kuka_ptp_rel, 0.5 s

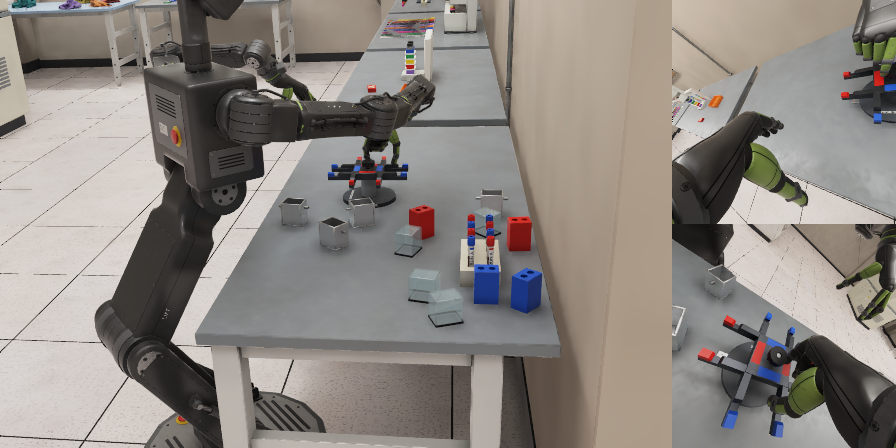R joints 80 4 -75 40 110 -95 -93, 528 3 960, -1 0 -100, -64 77 1, 36, tips 15 14 124, 14 85 125, 6 44 74, -10 40 66, -22 39 59. L joints 99 76 -91 132 65 -74 60, 422 276 1048, 0 0 -100, -100 0 0, 96, tips 15 12 123, 21 -106 124, 4 -106 125, -13 -107 122, -28 -104 102. Torso joints 447. Base. Camera -640 -1640 1606, 48 79 -38, 84 -54 -5

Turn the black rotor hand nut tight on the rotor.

R: PTP_REL {A1 -0.99, A2 7.38, A3 -0.94, A4 11.20, A5 1.59, A6 1.47, A7 3.53}
R: GRIP(31.2)
R: SET_index({index_x 0.8, index_y -2.6, index_z -0.2})
L: PTP_REL {A1 -0.01, A2 0.36, A3 0.01, A4 0.24, A5 -0.01, A6 0.11, A7 -0.08}
